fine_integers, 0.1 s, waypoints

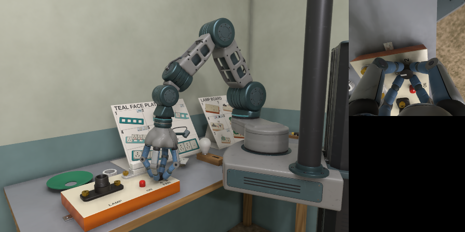R 374 173 61, 7 10 -99, -21 97 8, 26, tips 0 -23 156, 22 0 156, 0 22 157, -23 0 157. Base. Camera -25 831 374, 45 -88 -15, -89 -45 -2
37359,17300,6086,-3250,30423,1354,2592,0,-2276,15626,2222,0,15632,0,2216,15667,-2295,0,15662,0,0,0

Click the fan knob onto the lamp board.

37361,17308,5389,-3247,30421,1358,1102,0,-1158,15120,613,0,14831,0,305,14664,-578,0,14855,9,0,3
